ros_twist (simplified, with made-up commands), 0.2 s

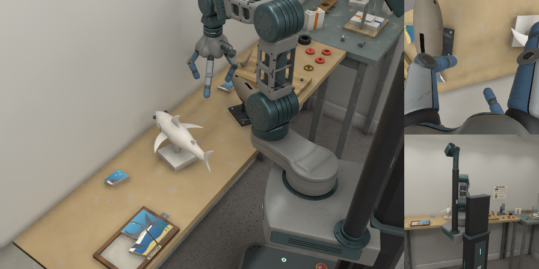R 421 -287 192, 0 1 -100, 99 10 0, 83, tips 0 -51 158, 124 0 138, 0 50 157, -124 0 138. Base. Camera 126 918 1058, 20 -71 -67, -97 -26 -1

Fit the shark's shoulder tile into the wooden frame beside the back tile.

twist: {linear: {x: -0.067, y: -0.250, z: -0.030}, angular: {x: -0.02, y: 0.00, z: -0.44}}
gripper: {position: 0.083}
thumb: {thumb_x: 0.000, thumb_y: 0.000, thumb_z: 0.000}
index: {index_x: 0.000, index_y: 0.000, index_z: 0.000}
middle: {middle_x: 0.000, middle_y: 0.000, middle_z: 0.000}
ring: {ring_x: 0.000, ring_y: 0.000, ring_z: 0.000}
cmd_vel: {linear: {x: 0.000, y: 0.000}, angular: {z: 0.00}}
